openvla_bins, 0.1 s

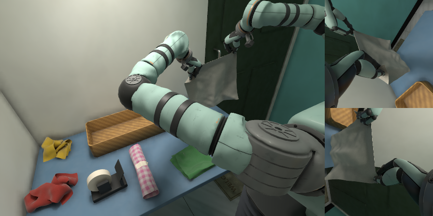R 317 -249 750, 49 42 76, -74 -26 62, 0, tips 14 41 102, 18 50 105, 4 42 104. L 134 -137 767, -5 65 76, -90 30 -31, 0, tips 11 -35 105, 15 -44 106, 3 -43 106. Base. Camera 1370, -8 -83 -56

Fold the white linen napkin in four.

131 133 126 125 125 131 0 128 128 128 128 128 128 128 128 128 127 125 124 125 135 131 0 128 128 128 128 128 128 128 128 128 128 128 128
